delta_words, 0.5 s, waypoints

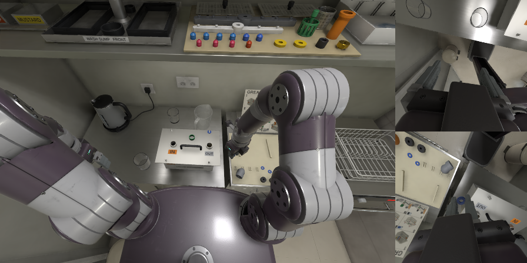R 167 651 310, 1 100 1, -83 1 -56, 20. L -391 547 218, 0 100 0, 100 0 -3, 94. Base. Camera 905, 0 83 56, 100 0 0

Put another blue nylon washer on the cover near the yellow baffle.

R left 102 down 12 near 9 ccw 13 tipleft 1 close 20 L right 0 tipaway 0 B500500500
